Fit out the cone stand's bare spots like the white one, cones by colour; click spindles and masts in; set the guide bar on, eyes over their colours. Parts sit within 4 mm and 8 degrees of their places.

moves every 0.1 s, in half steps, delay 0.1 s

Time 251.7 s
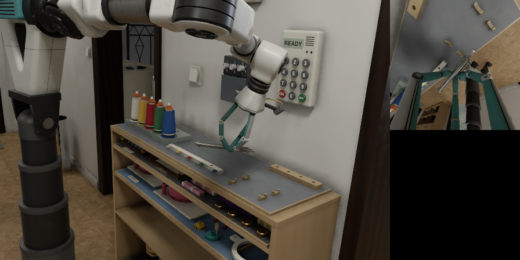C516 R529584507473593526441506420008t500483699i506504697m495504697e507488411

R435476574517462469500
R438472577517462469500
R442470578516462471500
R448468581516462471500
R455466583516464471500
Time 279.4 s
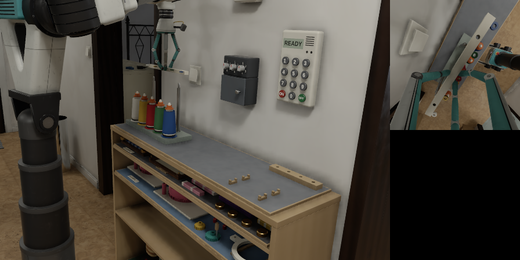C516 R471543642499600500419499441020t500481699i512508698m487508698e482469551

R494532511
R497522503
hold
hold
hold
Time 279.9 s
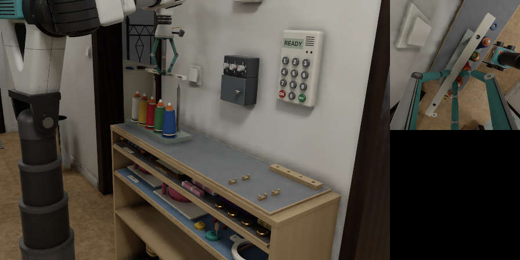C516 R470549644500600500419500441020t500481699i512508698m487508698e481472552

hold
hold
R499504496501498499500
R499512493503498497500
R499520493503498497500t500521493i492484496m506485496
R496524496
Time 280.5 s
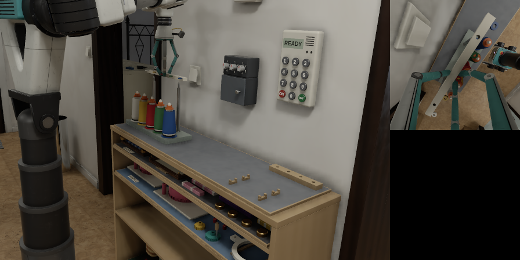C516 R471550644501600501419501441020t500481699i512508698m487508698e482472551

R496524499
R496522499e497510506
R497522500
R496522499
R496520499
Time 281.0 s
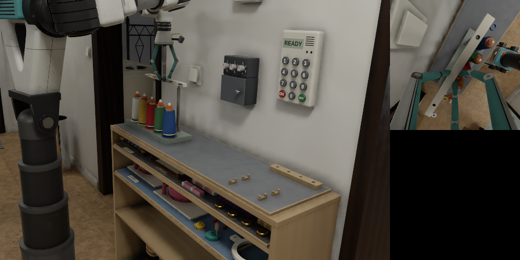C516 R471556644501600502420502441020t500481699i512508699m487508698e484474551

R496514499
R497508500
hold
hold
hold
hold
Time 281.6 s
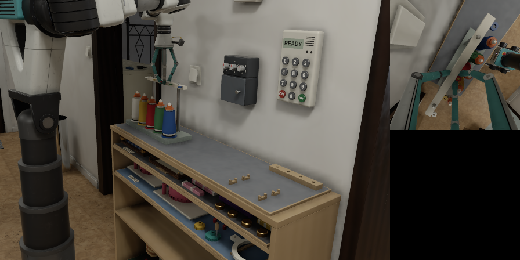C516 R471558644501600502420502441021t500481700i512509699m487508698e484475551

Rt500516495i492490496m506491497
R496500499t500506499i498496499m502496499
Rt500499500i501500500m499500500
R496496499t500499500i501500500m499500500
R497488500t500499500i502501500m498501500
R497478500t500498500i502501500m497501500
R494462497t500495499i507503500m494503500
R487452490t500490499i512506500m490505500
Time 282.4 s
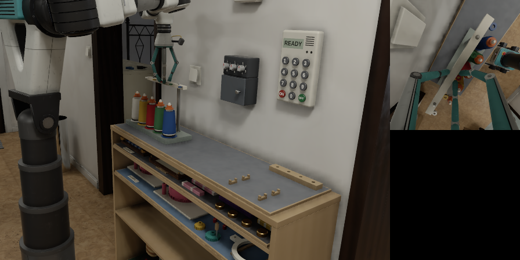C516 R471556644501600502420502441029t500476700i516511699m483510699e484474551

R468452476t500493500m491505501e506464489
R444458460i506503500
R419466442
R403472429e520458472
R402474428e514458475
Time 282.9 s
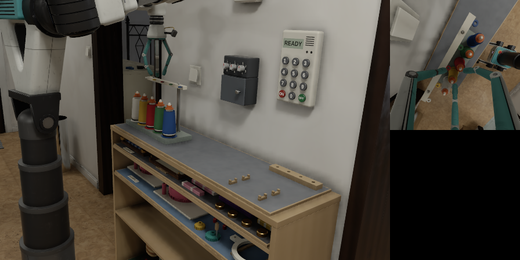C516 R460548635501600502420502441048t500469700i526516699m474515700e487466546

R406478432
R420480444
R436484454
R454486467
R468488478
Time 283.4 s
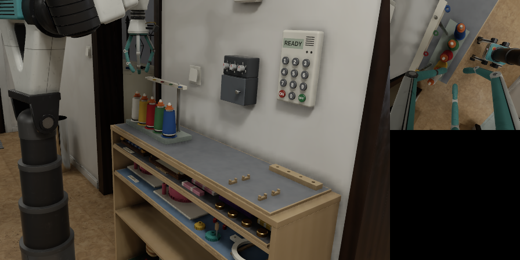C516 R445544624501600502420502441048t500469700i526516699m474515700e489459543

hold
hold
R496498499
hold
hold
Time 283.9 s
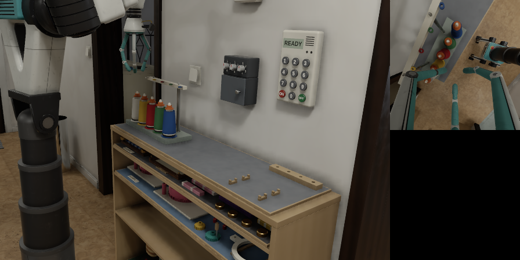C516 R443543623501600502420502441048t500469700i526516699m474515700e489459543

hold
hold
hold
hold
hold
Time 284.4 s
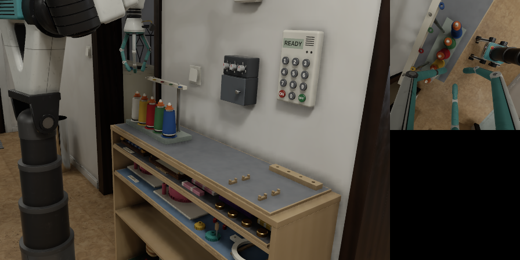C516 R443543622501600502420502441048t500469700i526516699m474515700e489459543

done
